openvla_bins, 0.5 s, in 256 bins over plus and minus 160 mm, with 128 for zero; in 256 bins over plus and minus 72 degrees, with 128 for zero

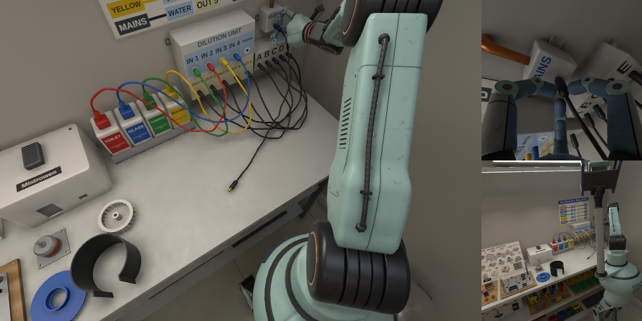R 133 -466 820, -51 -49 70, 18 74 65, 19, tips 0 -16 130, 16 9 132, -18 7 132. Base. Head -32 58. Camera 695, 0 -53 -85

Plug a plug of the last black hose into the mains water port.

134 136 123 149 118 137 41 128 126 130 128 129 128 129 130 128 128 128 128 128 128
